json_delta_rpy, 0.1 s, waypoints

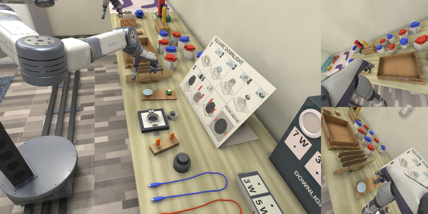R 471 -470 947, 0 0 -100, 100 0 0, 89, tips 15 -12 123, 18 105 124, 4 79 121, -13 88 122, -27 95 106. L 621 -67 1056, 0 0 -100, -100 0 0, 96, tips 15 12 123, 21 -106 124, 4 -106 125, -13 -107 122, -28 -104 102. Base. Camera -83 -1058 1468, 56 49 -67, 68 -73 4

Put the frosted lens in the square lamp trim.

{"right": {"position": {"x": -0.3, "y": -0.3, "z": 0.8}, "rotation": {"roll": -0.1, "pitch": -0.2, "yaw": 0.0}, "grip": 0.74, "thumb": {"thumb_x": -0.1, "thumb_y": 0.0, "thumb_z": 0.0}, "index": {"index_x": -1.9, "index_y": 0.2, "index_z": 0.1}, "middle": {"middle_x": 2.2, "middle_y": -34.9, "middle_z": -44.6}, "ring": {"ring_x": 2.9, "ring_y": -48.7, "ring_z": -51.9}, "little": {"little_x": 6.5, "little_y": -57.1, "little_z": -34.1}}, "base": {"forward": -0.2, "left": -0.2, "turn_left": 0.0}}
